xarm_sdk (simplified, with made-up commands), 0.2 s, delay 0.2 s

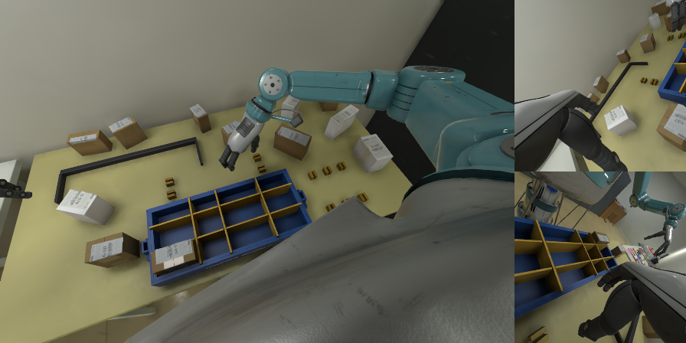R 431 -180 117, 14 2 -99, -20 98 0, 71, tips 15 3 125, 22 90 125, 4 90 125. L 468 310 216, 0 0 -100, -86 50 0, 96, tips 15 12 123, 21 -106 124, 4 -106 125. Base. Head -31 58. Camera 109 -36 604, 45 -27 -85, -52 -86 0
right.set_servo_cartesian([430.9, -180.0, 117.0, -179.7, 8.0, -168.2])
right.set_gripper_position(632)
right.move_thumb(15.1, 3.3, 124.5)
right.move_index(21.6, 89.5, 125.4)
right.move_middle(4.5, 89.9, 125.0)
left.set_servo_cartesian([468.1, 310.0, 215.7, -179.8, 0.0, -120.3])
left.set_gripper_position(850)
left.move_thumb(15.2, 12.0, 123.1)
left.move_index(21.2, -105.6, 124.2)
left.move_middle(4.1, -106.2, 125.3)
base.move(0.0, 0.0, 0.0)
head.move(-31.2, 58.1)

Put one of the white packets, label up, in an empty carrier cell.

right.set_servo_cartesian([477.9, -269.3, 117.2, -179.5, 10.4, -190.2])
right.set_gripper_position(633)
right.move_thumb(15.2, 3.3, 124.5)
right.move_index(21.5, 89.7, 125.4)
right.move_middle(4.5, 90.1, 125.0)
left.set_servo_cartesian([468.1, 310.3, 215.7, -179.8, 0.0, -120.3])
